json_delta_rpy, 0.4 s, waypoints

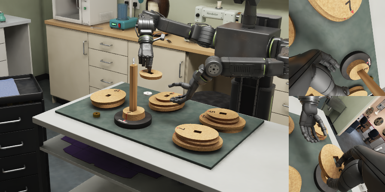R 565 -224 1066, 3 2 -100, 78 63 4, 15, tips 13 20 104, 14 58 105, 5 38 53, -9 36 47, -18 35 42. L 606 -76 1011, 35 -92 -17, 0 -18 98, 45, tips 13 -11 105, 18 -69 106, 3 -68 106, -11 -69 102, -23 -70 92. Base. Camera 1923 733 1591, -76 -54 -36, -59 81 2

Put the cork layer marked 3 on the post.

{"right": {"position": {"x": -0.9, "y": 113.0, "z": 37.0}, "rotation": {"roll": 0.4, "pitch": -0.3, "yaw": 33.8}, "grip": 0.01, "thumb": {"thumb_x": 1.3, "thumb_y": 13.7, "thumb_z": -3.7}, "index": {"index_x": 1.5, "index_y": -13.8, "index_z": -3.9}, "middle": {"middle_x": 0.0, "middle_y": 0.0, "middle_z": -0.1}, "ring": {"ring_x": -0.2, "ring_y": 0.2, "ring_z": -0.1}, "little": {"little_x": 0.3, "little_y": 0.0, "little_z": -0.1}}, "left": {"position": {"x": -20.5, "y": 93.9, "z": 80.2}, "rotation": {"roll": -10.4, "pitch": -4.9, "yaw": -27.5}, "grip": 0.55, "thumb": {"thumb_x": 0.0, "thumb_y": -0.2, "thumb_z": 0.0}, "index": {"index_x": 0.0, "index_y": 0.2, "index_z": 0.0}, "middle": {"middle_x": 0.0, "middle_y": 0.4, "middle_z": 0.0}, "ring": {"ring_x": 0.0, "ring_y": -0.1, "ring_z": 0.0}, "little": {"little_x": 0.1, "little_y": 0.8, "little_z": 0.0}}, "base": {"forward": 0.0, "left": -0.1, "turn_left": 0.0}}
